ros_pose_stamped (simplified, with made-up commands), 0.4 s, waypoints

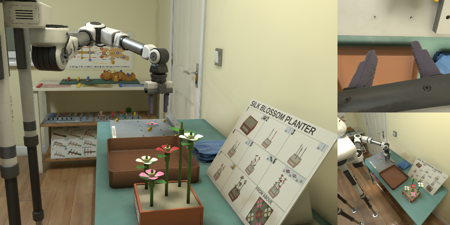R 648 76 157, 0 0 -100, 97 25 0, 55. Base. Camera 434 -1248 466, 19 95 -23, 98 -19 2
pose: {position: {x: 0.6477, y: 0.0759, z: 0.1569}, orientation: {x: 0.612, y: 0.791, z: -0.001, w: 0.002}}
gripper: {position: 0.0551}
base: {forward: 0.0000, left: 0.0000, turn_left: 0.000}

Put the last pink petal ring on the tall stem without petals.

pose: {position: {x: 0.6533, y: 0.2202, z: 0.1133}, orientation: {x: 0.510, y: 0.860, z: 0.001, w: -0.001}}
base: {forward: -0.0001, left: 0.0000, turn_left: 0.000}
